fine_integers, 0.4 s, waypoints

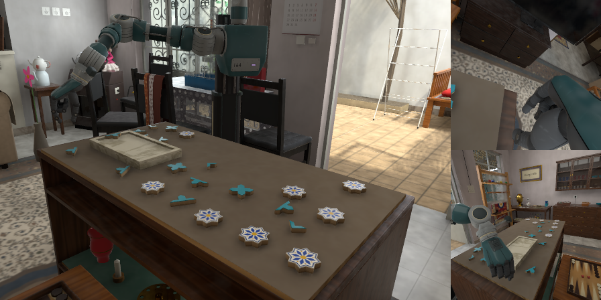R 310 -716 918, 0 0 -100, 19 -98 0, 14, tips 15 26 125, 15 68 125, 7 43 74, -10 41 66, -21 39 59. Base. Camera 1576 -548 1229, -90 29 -33, 30 95 3
31027,-71628,91763,31257,2953,49,1443,1477,2631,12459,1489,6800,12515,658,4350,7436,-958,4063,6560,-2144,3928,5924,0,0,0

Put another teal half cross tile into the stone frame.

40768,-68807,89319,31356,-601,14,1437,1498,2667,12458,1476,6802,12511,648,4378,7374,-959,4063,6565,-2109,3934,5906,18,19,-3
